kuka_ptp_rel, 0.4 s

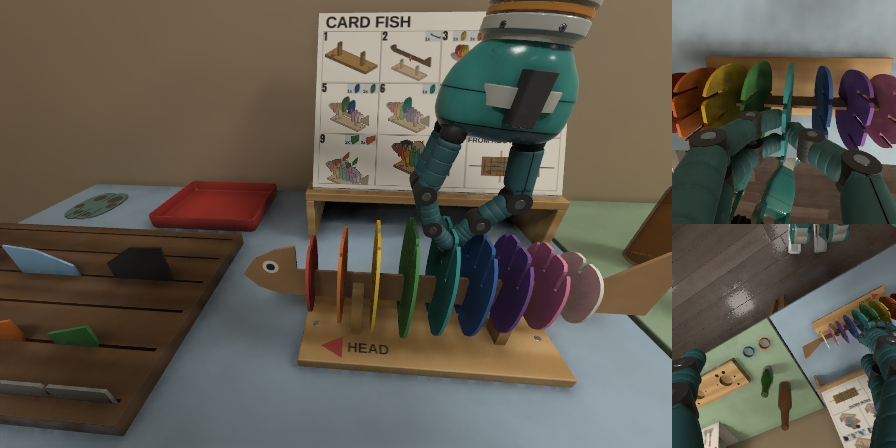R joints -18 147 61 98 -36 97 139, 316 -196 485, 0 0 -100, 0 100 0, 126, tips 0 -75 146, 12 74 147, -12 74 147. L joints 89 39 -77 97 -90 90 10, 424 66 144, -5 9 -99, 41 -91 -10, 0, tips 0 8 145, 12 -7 146, -12 -7 147. Torso joints 487. Base. Head 32 32. Camera 184 47 284, 72 44 -53, 52 -85 0

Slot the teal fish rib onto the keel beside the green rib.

L: PTP_REL {A1 -0.32, A2 -0.16, A3 -0.25, A4 -0.09, A5 -0.37, A6 -0.33, A7 0.00}
L: SET_thumb({thumb_x 0.0, thumb_y 15.4, thumb_z 6.4})
L: SET_index({index_x 0.0, index_y -12.3, index_z 4.6})
L: SET_middle({middle_x 0.0, middle_y -13.4, middle_z 5.1})
